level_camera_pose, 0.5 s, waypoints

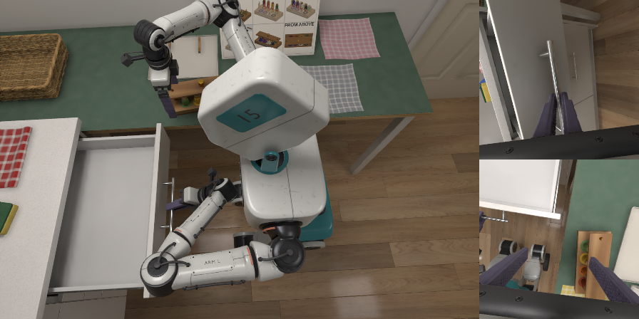R -236 785 576, 0 100 0, -6 0 100, 128. L -263 999 253, -79 61 -5, 61 79 3, 12. Base. Camera 1002, -2 92 40, 100 2 0
R441696394500600500494500600128 L434750313421561495561579503012 B500500500

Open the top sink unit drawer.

L438750314422562495562579503000
